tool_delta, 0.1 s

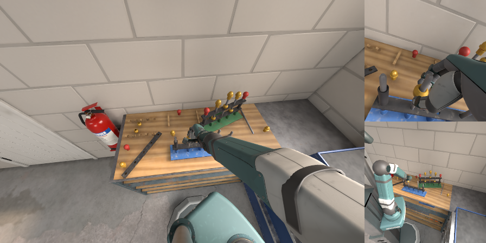R 40 569 304, -36 93 5, 18 2 98, 22, tips 16 26 124, 24 64 125, 6 63 125. Base. Head 53 54. Camera 763, 0 81 58, 100 0 0

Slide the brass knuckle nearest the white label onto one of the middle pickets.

R485501537500500500485t501512497i499494498m500494498 B500500500
